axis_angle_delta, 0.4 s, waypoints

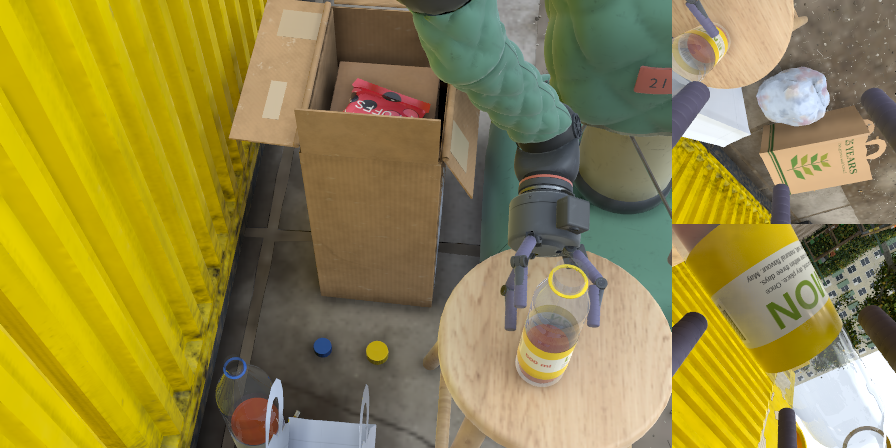R 488 -183 553, 98 0 -21, 0 100 0, 102. L 553 -55 729, 0 0 -100, 0 100 0, 102. Camera 947 -302 1443, -53 -12 -84, -13 99 -6

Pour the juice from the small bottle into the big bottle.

right position: 2.7 0.1 0.0; rotation: 0.31 0.92 0.25 0.2; gripper: 10.2
left position: 0.0 0.0 0.0; rotation: -0.70 -0.64 0.30 0.1
